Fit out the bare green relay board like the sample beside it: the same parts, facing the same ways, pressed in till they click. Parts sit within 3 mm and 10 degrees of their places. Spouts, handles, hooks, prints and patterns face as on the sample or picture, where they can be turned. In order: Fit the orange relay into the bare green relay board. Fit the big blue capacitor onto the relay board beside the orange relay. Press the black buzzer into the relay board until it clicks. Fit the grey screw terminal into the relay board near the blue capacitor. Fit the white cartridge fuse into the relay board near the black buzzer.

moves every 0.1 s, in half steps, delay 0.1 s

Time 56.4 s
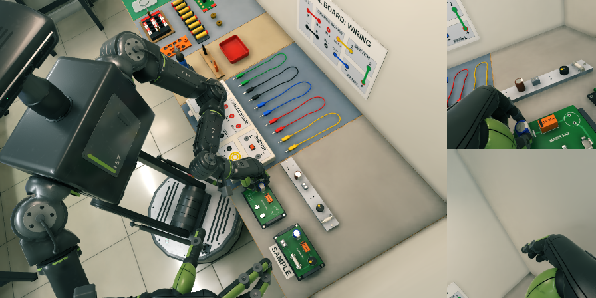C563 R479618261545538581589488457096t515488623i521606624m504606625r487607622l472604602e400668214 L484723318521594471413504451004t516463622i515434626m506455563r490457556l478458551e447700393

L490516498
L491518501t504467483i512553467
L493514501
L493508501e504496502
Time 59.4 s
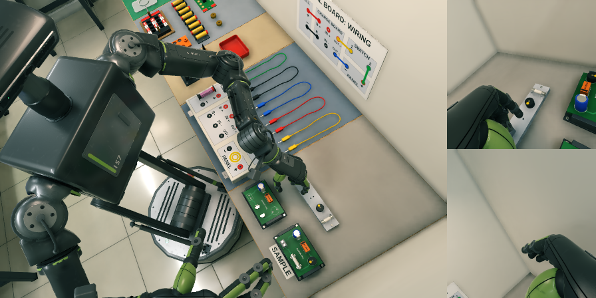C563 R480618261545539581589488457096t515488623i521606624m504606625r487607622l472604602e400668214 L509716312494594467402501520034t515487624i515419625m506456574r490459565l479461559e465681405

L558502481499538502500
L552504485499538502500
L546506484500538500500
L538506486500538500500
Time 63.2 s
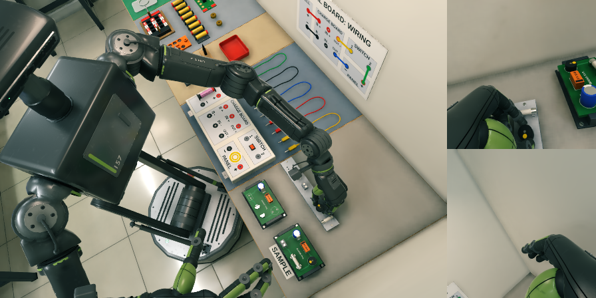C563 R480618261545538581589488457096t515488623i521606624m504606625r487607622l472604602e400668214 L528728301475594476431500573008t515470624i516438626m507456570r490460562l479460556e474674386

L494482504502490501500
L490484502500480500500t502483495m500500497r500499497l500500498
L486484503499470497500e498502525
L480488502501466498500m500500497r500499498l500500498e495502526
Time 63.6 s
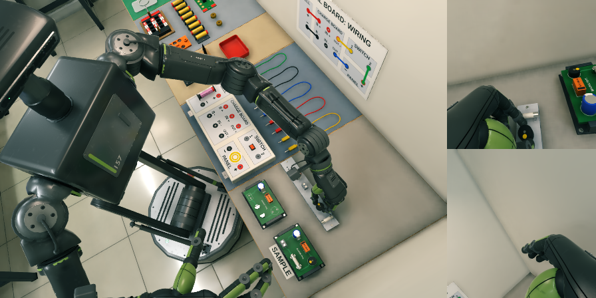C563 R480618261545538581589488457096t515488623i521606624m504606625r487607622l472604602e400668214 L527724301477594475425500567008t515470624i516438626m507456567r490460559l479459553e474673389

L478486501500462500500
L473488502499462502500
L467488501498462499500m500499498r500499499l500499499
L465488501500462500500
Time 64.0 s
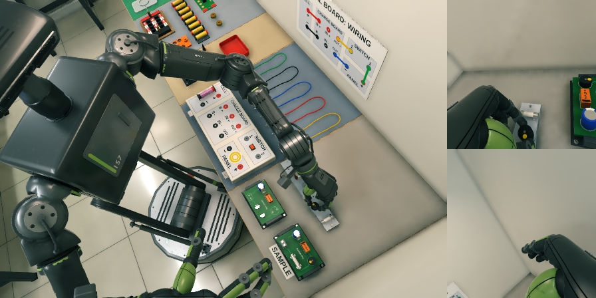C563 R480618261545538581589488457096t515488623i521606624m504606625r487607622l472604602e400668214 L523722301485594470410500544008t515470624i516438626m507456564r490459557l478459552e472675394

L462488502500462500500
L459488500500462500500r499499499
L457490499500462500500
L454490500500462500500
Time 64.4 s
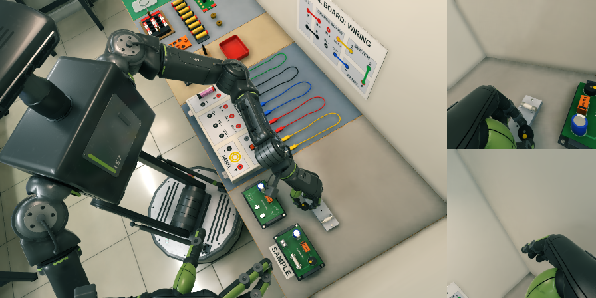C563 R480618261545538581589488457096t515488623i521606624m504606625r487607622l472604602e400668214 L515720301494594467401500517009t515470624i516438626m507455562r490458556l478458551e468681394

L452492500500462500500
L454494500501462498500
L457496499501462498500e483518463
L459498500500462500500e485516459
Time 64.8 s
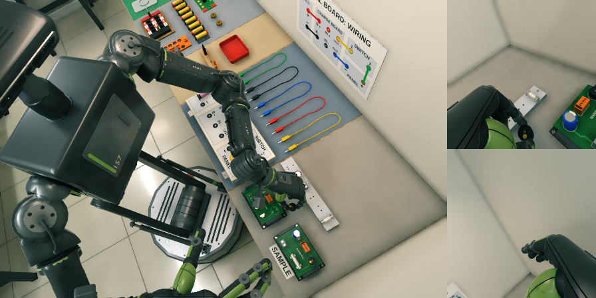C563 R480618261545538581589488457096t515488623i521606624m504606625r487607622l472604602e400668214 L506718301505594467401500487009t515470624i516438626m507455562r490458556l478458551e463687388

L463498500500462500500e482516456
L466502499500464500500e480516455
L470502500500464500500
L474504500500462500500t503483495r500499500
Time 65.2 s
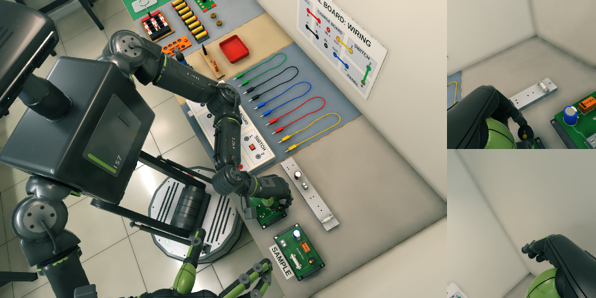C563 R480618261545538581589488457096t515488623i521606624m504606625r487607622l472604602e400668214 L498719301514594470409500459009t515470624i516438626m507455562r490458556l478458551e459691379

L478506500502462501500
L482506501502468501500
L487508501500478500500
L493510501500486500500
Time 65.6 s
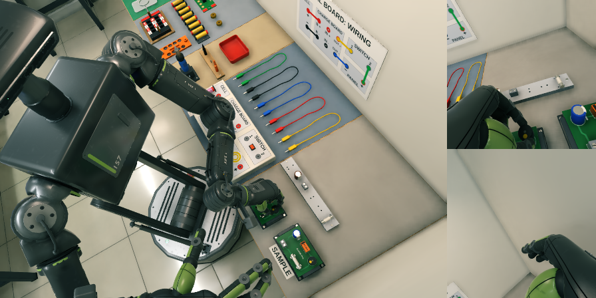C563 R480618261545538581589488457096t515488623i521606624m504606625r487607622l472604602e400668214 L494720300521595475423501436009t516470624i516438626m507455562r490457556l478458551e454693369

L497508503
L498506504
hold
L499498502
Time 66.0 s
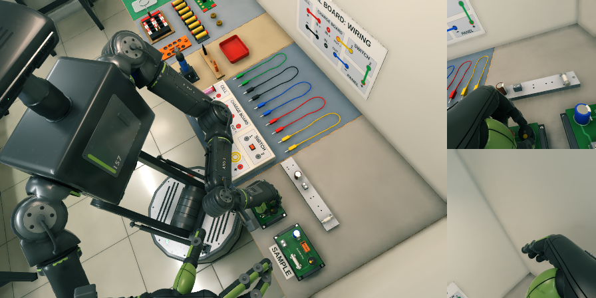C563 R480618261545539581589488457096t515488623i521606624m504606625r487607622l472604602e400668214 L493723300523595477427501431009t516470624i516438626m507455562r490457556l478458551e453694367

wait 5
L499496502
hold
hold
hold
L498502504499502497500
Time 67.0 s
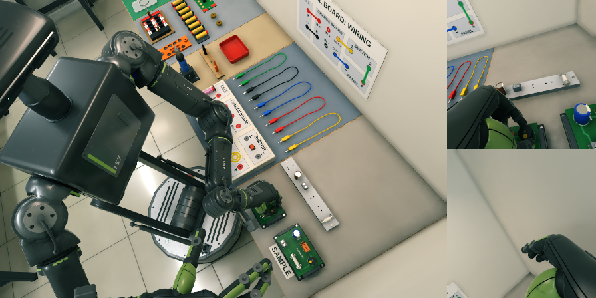C563 R480618261545538581589488457096t515488623i521606624m504606625r487607622l472604602e400668214 L493722300523595477427501431009t516470624i516438626m507455562r490457556l478458551e453694367

L498506504500502496500
L498508504
L500506504
hold
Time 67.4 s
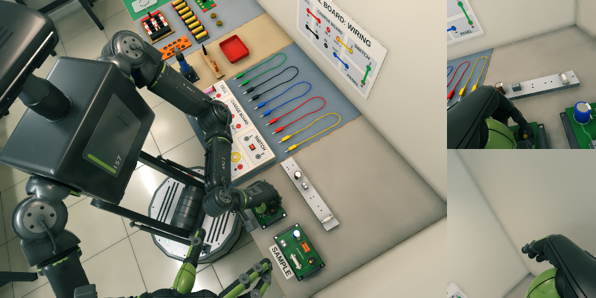C563 R480618261545538581589488457096t515488623i521606624m504606625r487607622l472604602e400668214 L493724301524594477427502432009t516470624i516438626m507455562r490457556l478458551e452694368

L499500502
L497498501500502500500
hold
hold
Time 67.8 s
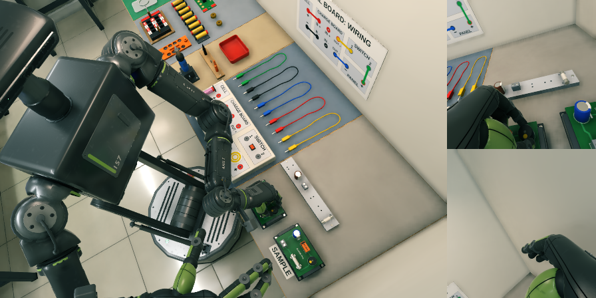C563 R480618261545538581589488457096t515488623i521606624m504606625r487607622l472604602e400668214 L493724301524594477426502433009t516470624i516438626m507455562r490457556l478458551e452695368

L500498504
L500500504
L498502504
L498504504
L499504502
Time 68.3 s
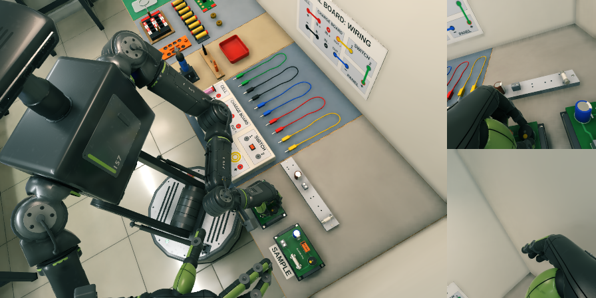C563 R480618261545538581589488457096t515488623i521606624m504606625r487607622l472604602e400668214 L493725301524594477426502433009t516470624i516438626m507455562r490457556l478458551e452695369

L497504501
L497500501499500502500
Lt501484495
L497498501500500500500
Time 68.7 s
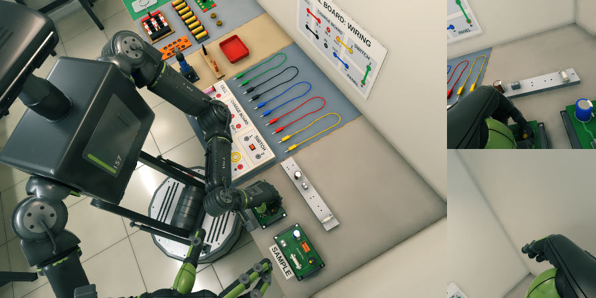C563 R480618261545538581589488457096t515488623i521606624m504606625r487607622l472604602e400668214 L493726301523594477426502433009t516470624i516438626m507455562r490457556l478458551e452695369

hold
Lt502479493i504522491m500500501
L499500502t504466485i507534482m500500502r500500501l500500501e506496500
L501504503t505457477i508542473m500500501
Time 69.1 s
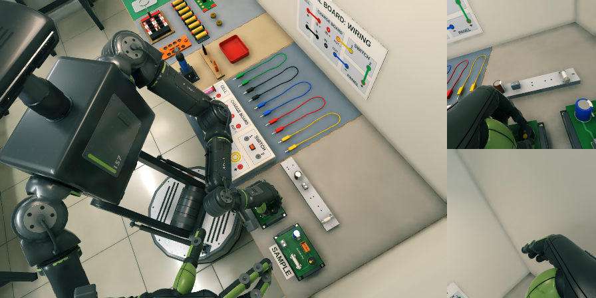C563 R480618261545538581589488457096t515488623i521606624m504606625r487607622l472604602e400668214 L493726301524594477426502433009t516470624i517438626m507455562r490457556l478458551e452695369

L501508503t506456476i507542472
L499512502t506455476i509542473r500500499l501500500
L499518502t506457476
L501522503t506458477i510544472m500500499
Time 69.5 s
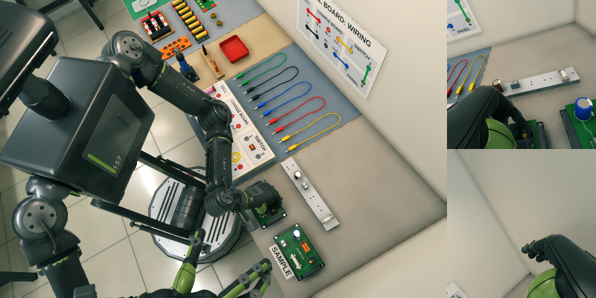C563 R479618261545538581589488457096t515488623i521606624m504606625r487607622l472604602e400668214 L493727301524594476426502433007t516468624i516437625m507455563r490457557l478458552e452695369

L503526503
L505530504t506459476i510545473
hold
hold
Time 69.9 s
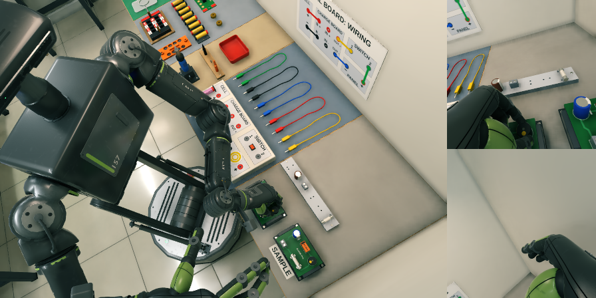C563 R479618261545538581589487457096t515488623i521606624m504606625r487607622l472604602e401668215 L493727300524594476426502433006t516465623i515435625m507455563r490457556l478458551e452695369

hold
L505520504
L503512503
L504504502
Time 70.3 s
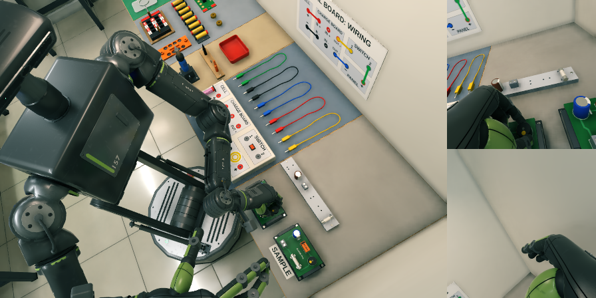C563 R479618261545538581589487457096t515488623i521606624m504606625r487607622l472604602e400668214 L493727300524594476426502433005t516465622i515435625m507455563r490457556l478458551e452695369

L504496502
L502494501
L502492501
hold
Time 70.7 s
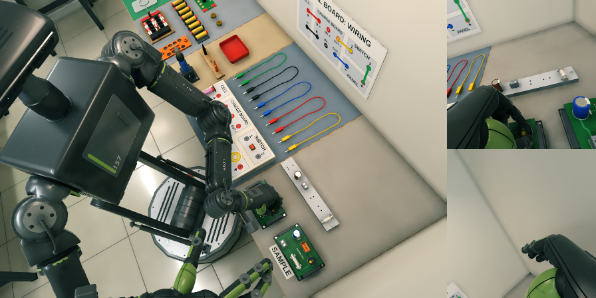C563 R480618261545539581589488457096t515488623i521606624m504606625r487607622l472604602e401668214 L493727300523595477426502433006t515465623i515435625m507455562r490457556l478458551e452695368

hold
hold
hold
L501498503
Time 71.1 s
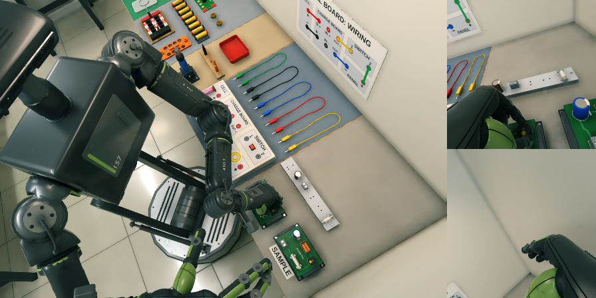C563 R480618261545538581589488457096t515488623i521606624m504606625r487607622l472604602e401668214 L493726300523594477426502433006t515465623i515435625m507455562r490457556l478458551e452695368

L499502502
L499508502
L499516502
L502520501
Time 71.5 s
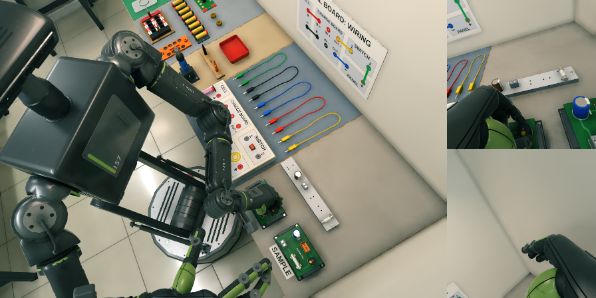C563 R479618261545538581589487457096t515488623i521606624m504606625r487607622l472604602e401668214 L493727300524594477426502433005t515465622i515435625m507455562r490457556l478458551e452695368

L502526501
L504530502
L504534502
hold
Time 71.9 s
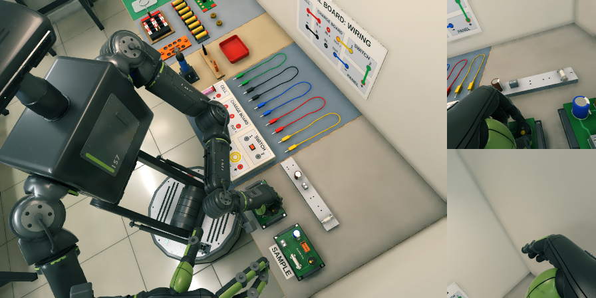C563 R478618261545538581589487457096t515488623i521606624m504606625r487607622l472604602e400668214 L493727300525594476426503433005t515464622i515434625m507455562r490457556l478458551e451695368

Lt506461478i510547474l500500499
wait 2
L504526502e502498501
L504516502
L504508502
